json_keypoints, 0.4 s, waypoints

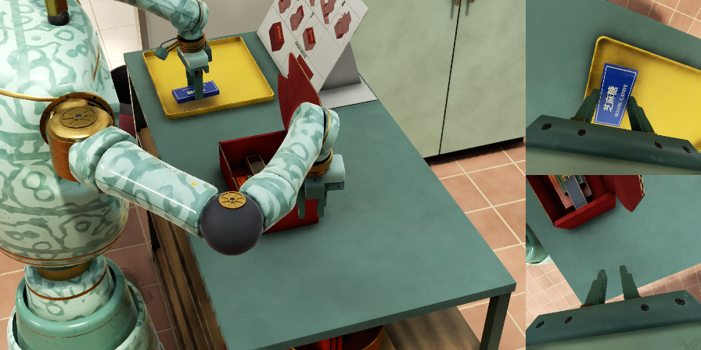R 466 -264 166, 4 12 -99, 98 -21 1, 24. L 393 392 46, 0 0 -100, -8 100 0, 49. Base. Camera 41 -1409 1228, 22 75 -63, 96 -29 -2
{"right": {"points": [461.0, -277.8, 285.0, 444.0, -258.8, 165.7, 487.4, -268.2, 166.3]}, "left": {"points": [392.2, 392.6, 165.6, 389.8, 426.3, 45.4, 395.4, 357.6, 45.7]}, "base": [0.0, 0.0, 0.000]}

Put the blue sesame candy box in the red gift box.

{"right": {"points": [460.8, -278.2, 285.1, 443.8, -259.1, 165.7, 487.3, -268.5, 166.3]}, "left": {"points": [381.3, 386.7, 205.3, 379.2, 415.4, 85.2, 383.3, 356.6, 85.5]}, "base": [0.2, 0.0, 0.000]}
